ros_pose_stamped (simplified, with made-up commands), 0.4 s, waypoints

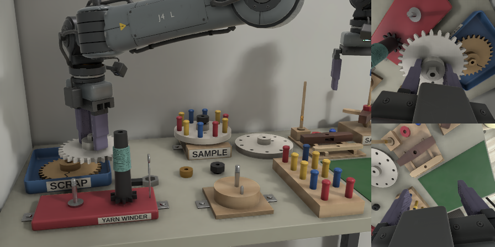R 391 28 184, 0 0 -100, 0 -100 0, 94. L 114 584 110, 1 0 -100, 57 82 0, 44. Base. Camera -595 263 388, 94 17 -31, 18 -98 0
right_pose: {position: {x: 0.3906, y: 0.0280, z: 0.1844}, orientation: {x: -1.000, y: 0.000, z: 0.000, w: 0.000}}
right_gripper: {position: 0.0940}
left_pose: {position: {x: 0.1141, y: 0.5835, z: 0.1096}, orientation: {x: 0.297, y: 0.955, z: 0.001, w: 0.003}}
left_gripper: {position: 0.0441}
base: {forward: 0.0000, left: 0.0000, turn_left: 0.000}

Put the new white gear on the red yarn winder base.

right_pose: {position: {x: 0.3904, y: 0.0278, z: 0.1844}, orientation: {x: -1.000, y: 0.000, z: 0.000, w: 0.000}}
left_pose: {position: {x: 0.0324, y: 0.5948, z: 0.1091}, orientation: {x: 0.213, y: 0.977, z: -0.001, w: 0.001}}
left_gripper: {position: 0.0341}
base: {forward: 0.0002, left: 0.0000, turn_left: 0.000}
